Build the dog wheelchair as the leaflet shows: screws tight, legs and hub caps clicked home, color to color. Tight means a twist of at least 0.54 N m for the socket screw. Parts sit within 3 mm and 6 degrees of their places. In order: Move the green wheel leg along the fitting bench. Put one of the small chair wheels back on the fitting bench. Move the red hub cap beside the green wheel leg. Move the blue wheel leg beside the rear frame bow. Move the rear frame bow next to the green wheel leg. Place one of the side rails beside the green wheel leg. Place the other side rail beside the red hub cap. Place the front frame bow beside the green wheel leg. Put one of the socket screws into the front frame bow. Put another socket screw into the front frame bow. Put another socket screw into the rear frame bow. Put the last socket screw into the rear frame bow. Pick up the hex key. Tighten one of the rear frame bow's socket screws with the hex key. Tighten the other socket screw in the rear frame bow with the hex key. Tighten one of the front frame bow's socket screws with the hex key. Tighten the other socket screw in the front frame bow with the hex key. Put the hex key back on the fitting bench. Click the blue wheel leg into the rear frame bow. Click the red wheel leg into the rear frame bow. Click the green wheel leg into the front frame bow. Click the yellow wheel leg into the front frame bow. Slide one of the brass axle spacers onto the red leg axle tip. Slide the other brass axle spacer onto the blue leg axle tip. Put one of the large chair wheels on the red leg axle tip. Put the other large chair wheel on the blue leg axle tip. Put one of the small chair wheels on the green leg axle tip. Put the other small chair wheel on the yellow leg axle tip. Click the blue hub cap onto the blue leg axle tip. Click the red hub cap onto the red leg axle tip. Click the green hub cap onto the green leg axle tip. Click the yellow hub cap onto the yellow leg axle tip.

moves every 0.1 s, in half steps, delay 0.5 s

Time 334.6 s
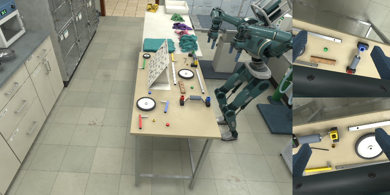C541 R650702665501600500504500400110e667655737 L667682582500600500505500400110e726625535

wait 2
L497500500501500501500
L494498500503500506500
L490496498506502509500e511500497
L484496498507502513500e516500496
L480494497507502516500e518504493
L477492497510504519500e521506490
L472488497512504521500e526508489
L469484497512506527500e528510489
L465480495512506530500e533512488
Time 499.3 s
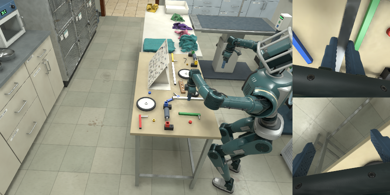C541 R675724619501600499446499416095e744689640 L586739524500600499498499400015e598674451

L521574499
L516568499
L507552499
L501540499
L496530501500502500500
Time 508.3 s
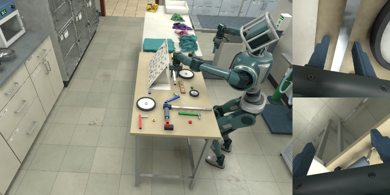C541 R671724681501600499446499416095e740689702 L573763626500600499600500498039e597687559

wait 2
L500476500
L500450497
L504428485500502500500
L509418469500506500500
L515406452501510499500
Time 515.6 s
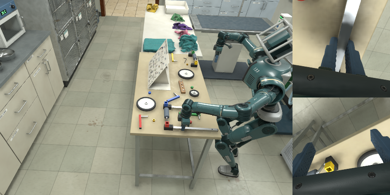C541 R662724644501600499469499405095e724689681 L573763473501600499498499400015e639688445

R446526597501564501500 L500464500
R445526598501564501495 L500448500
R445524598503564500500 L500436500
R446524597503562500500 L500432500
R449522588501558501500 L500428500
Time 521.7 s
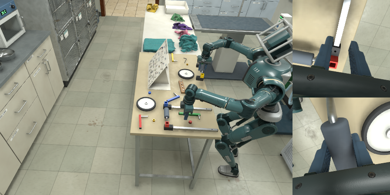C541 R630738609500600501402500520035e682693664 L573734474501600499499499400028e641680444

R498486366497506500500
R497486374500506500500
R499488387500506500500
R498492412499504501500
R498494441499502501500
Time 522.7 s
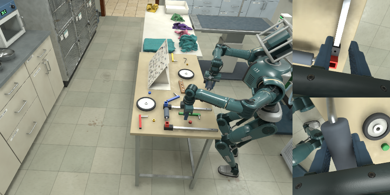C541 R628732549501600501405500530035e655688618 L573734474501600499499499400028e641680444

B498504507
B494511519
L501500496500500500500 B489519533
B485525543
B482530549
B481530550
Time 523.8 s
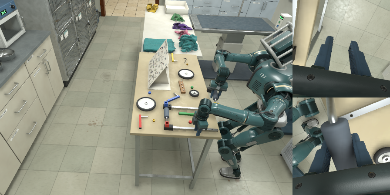C541 R634732516500600501401500514035e649688588 L592735434501600499515499401028e664680416

hold
hold
hold
hold
R511520500
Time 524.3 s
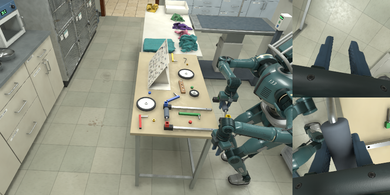C541 R640732497500600501400500504035e648688570 L607734410501600499525499403028e681680399

R523546500
R533566499
R535570499
R531564500
R520552500
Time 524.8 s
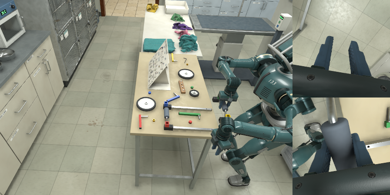C541 R641734497500600501400500504035e648689571 L606734411501600499525499403028e680680400

R508544500
R500534500
R492522500
R487512501
R482504501
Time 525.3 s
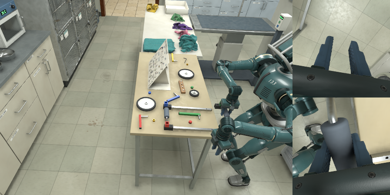C541 R649753497500600501400500504035e648698572 L607734411501600499525499403028e680680400

R479500501
R476498501
R475500502
R470500501
R463500502
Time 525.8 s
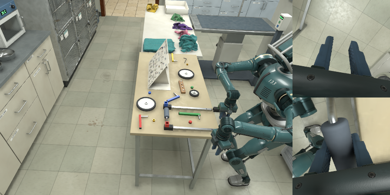C541 R647757497500600501400500504035e648701572 L607734411501600499525499403028e680680400

R460500502
R463500502
R470500501
R479500501
R483502500
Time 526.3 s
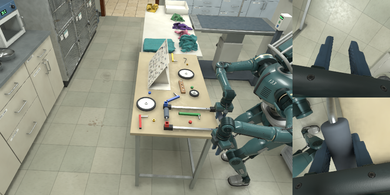C541 R639757498500600500400500504035e648700572 L607734411501600499525499403028e680680400

R483502500
hold
R496502501
hold
hold
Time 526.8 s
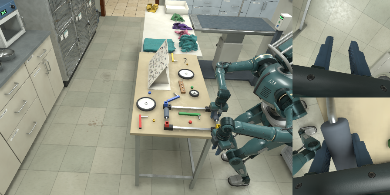C541 R631757498500600500400500504035e648700571 L607734411501600499525499403028e680680400

R500500500
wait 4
R499500501
R499502501
hold
R499502501500500500510
R499502501500500500507
hold
hold
R501500499500500500514
hold
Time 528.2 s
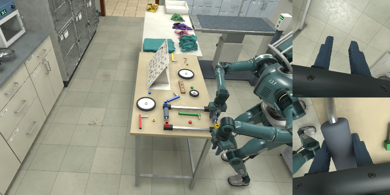C541 R630757498500600500400500504035e648700570 L607734411501600499525499403028e680680400

R500500500
hold
R500492500
R500474500
R499454501
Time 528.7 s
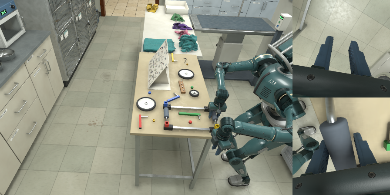C541 R630758498500600501400500504047e648700570 L607734411501600499525499403028e680680400

R499438504
R493428513500500500497
R481420532
R470428558500500500492
R455456583
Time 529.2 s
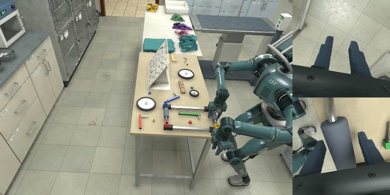C541 R630754498501600501400501504056e648697571 L607734411501600499525499403028e680680400

R443480600500500500495
R438494611
R438498614500500500495
R438500614
R438500614503500500494
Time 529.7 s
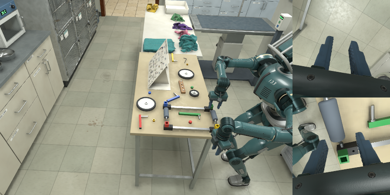C541 R625735507500600500400500504048e647689580 L607734411501600499525499403028e680680400

R439500612
R438500614500500500495
R438500611
R442510604
R452528588
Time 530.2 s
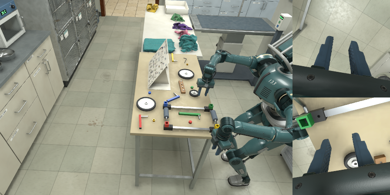C541 R608734537500600500400500504033e651689600 L607734411501600499525499403028e680680400

R462544570
R474546545
R486534522
R496518510 L500500500
hold
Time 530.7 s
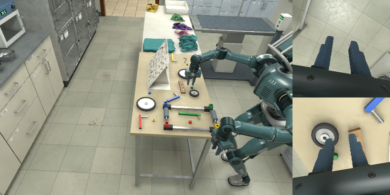C541 R592735567500600500400500504027e654690609 L607734411501600499525499403028e680680400

hold
hold
R499516499
R499534499
R500542497
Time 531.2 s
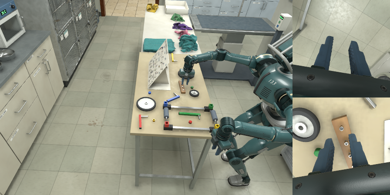C541 R587744575500600500400500504027e654693609 L607734411501600499525499403028e680680400

R500538497
R499534499
R500532500
R500530500
R500526500
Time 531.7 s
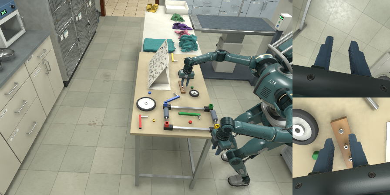C541 R587750575500600500400500504027e654696609 L606734411501600499525499403028e680680400

R500516500
hold
hold
R500500500500500500473
hold
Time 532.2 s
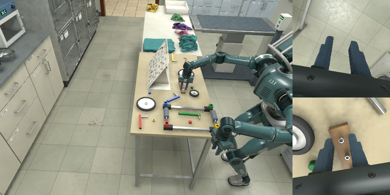C541 R587759575500600500400500504027e654700609 L606734411501600499525499403028e680680400

hold
hold
hold
hold
hold
hold
